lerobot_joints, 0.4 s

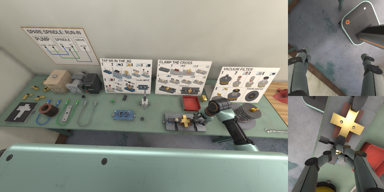R joints -13 39 115 38 -97 -9, 354 -372 940, 0 0 -100, 91 42 0, 0, tips 0 -8 146, 12 8 146, -12 11 146. L joints -58 32 123 18 -62 69, 108 330 832, 0 0 -100, -64 -77 0, 126, tips 0 75 145, 12 -74 147, -12 -74 147. Torso joints 861. Base. Camera 120 2 1609, 54 2 -84, 3 -100 0
{"right_j1.pos": -12.6, "right_j2.pos": 38.5, "right_j3.pos": 114.8, "right_j4.pos": 37.8, "right_j5.pos": -97.0, "right_j6.pos": -9.3, "right_grip.pos": 0, "right_thumb_x.pos": 0.0, "right_thumb_y.pos": -8.3, "right_thumb_z.pos": 145.6, "right_index_x.pos": 11.5, "right_index_y.pos": 7.9, "right_index_z.pos": 146.3, "right_middle_x.pos": -11.5, "right_middle_y.pos": 10.7, "right_middle_z.pos": 146.4, "left_j1.pos": -58.1, "left_j2.pos": 31.8, "left_j3.pos": 122.6, "left_j4.pos": 18.5, "left_j5.pos": -61.7, "left_j6.pos": 68.8, "left_grip.pos": 100, "left_thumb_x.pos": 0.0, "left_thumb_y.pos": 75.1, "left_thumb_z.pos": 145.5, "left_index_x.pos": 11.5, "left_index_y.pos": -74.1, "left_index_z.pos": 146.5, "left_middle_x.pos": -11.5, "left_middle_y.pos": -74.1, "left_middle_z.pos": 146.5, "t1.pos": 861.1, "forward.pos": 0.0, "left.pos": 0.0, "turn_left.pos": 0.0}

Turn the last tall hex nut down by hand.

{"right_j1.pos": -12.3, "right_j2.pos": 37.5, "right_j3.pos": 115.0, "right_j4.pos": 36.6, "right_j5.pos": -98.0, "right_j6.pos": 40.8, "right_grip.pos": 0, "right_thumb_x.pos": 0.0, "right_thumb_y.pos": 0.6, "right_thumb_z.pos": 141.7, "right_index_x.pos": 11.5, "right_index_y.pos": 1.2, "right_index_z.pos": 143.5, "right_middle_x.pos": -11.5, "right_middle_y.pos": 2.3, "right_middle_z.pos": 142.8, "left_j1.pos": -58.1, "left_j2.pos": 31.7, "left_j3.pos": 122.6, "left_j4.pos": 18.4, "left_j5.pos": -61.8, "left_j6.pos": 68.8, "left_grip.pos": 100, "left_thumb_x.pos": 0.0, "left_thumb_y.pos": 75.2, "left_thumb_z.pos": 145.4, "left_index_x.pos": 11.5, "left_index_y.pos": -74.1, "left_index_z.pos": 146.5, "left_middle_x.pos": -11.5, "left_middle_y.pos": -74.1, "left_middle_z.pos": 146.5, "t1.pos": 861.1, "forward.pos": 0.0, "left.pos": -0.2, "turn_left.pos": 0.0}
